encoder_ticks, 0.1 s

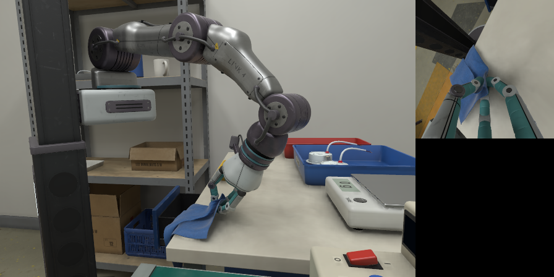R joints 74 88 48 81 -24, 153 -328 776, -16 57 -80, 59 -60 -54, 1, tips 0 -8 124, 6 4 124, -5 3 124. Torso joints 666. Camera -153 -757 987, 54 83 -14, 83 -55 -3
2892,3044,2597,2966,1776,1,0,-8,124,6,4,124,-5,3,124,666

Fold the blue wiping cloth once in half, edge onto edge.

2891,3044,2597,2967,1776,50,0,24,98,-29,-17,83,32,-19,81,666
